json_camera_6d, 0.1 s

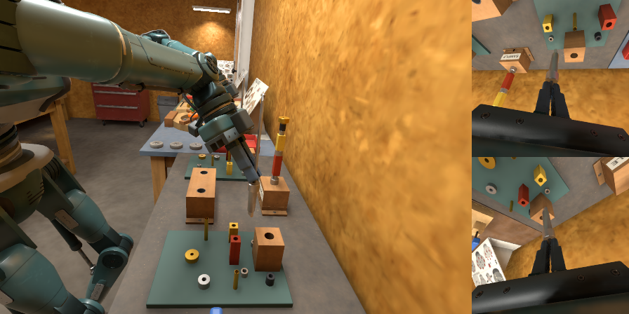R 32 31 452, 49 87 9, 44 -33 83, 5. L 12 -117 782, 52 84 15, 34 -36 87, 5. Base. Camera 1203, 7 -91 -40
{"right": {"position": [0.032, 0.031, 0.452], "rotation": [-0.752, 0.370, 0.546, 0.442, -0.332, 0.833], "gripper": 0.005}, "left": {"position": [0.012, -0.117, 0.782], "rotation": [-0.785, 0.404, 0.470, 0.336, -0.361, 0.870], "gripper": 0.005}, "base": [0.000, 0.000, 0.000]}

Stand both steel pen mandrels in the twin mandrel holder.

{"right": {"position": [0.016, 0.024, 0.466], "rotation": [-0.802, 0.408, 0.435, 0.289, -0.372, 0.882], "gripper": 0.000}, "left": {"position": [-0.004, -0.109, 0.763], "rotation": [-0.785, 0.404, 0.470, 0.337, -0.359, 0.870], "gripper": 0.000}, "base": [0.000, 0.000, 0.000]}
